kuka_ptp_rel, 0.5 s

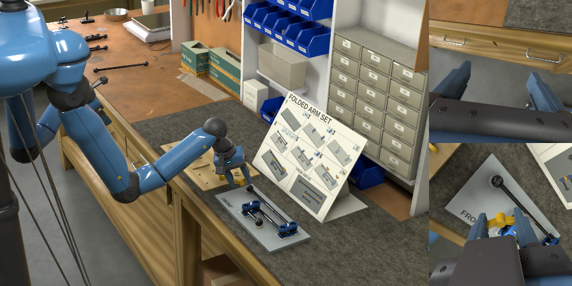R joints 8 15 104 -1 -96 -60, 590 -293 97, 39 -8 -92, 71 -60 36, 45. L joints 29 -12 132 0 -85 146, 419 403 101, 51 29 -81, 0 -94 -33, 94. Torso joints 807. Base. Camera -434 -1686 1192, 48 73 -48, 83 -55 0

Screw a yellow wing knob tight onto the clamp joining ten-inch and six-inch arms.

R: PTP_REL {A1 11.29, A2 6.41, A3 -8.97, A4 4.71, A5 -0.27, A6 -42.58}
R: GRIP(34.9)
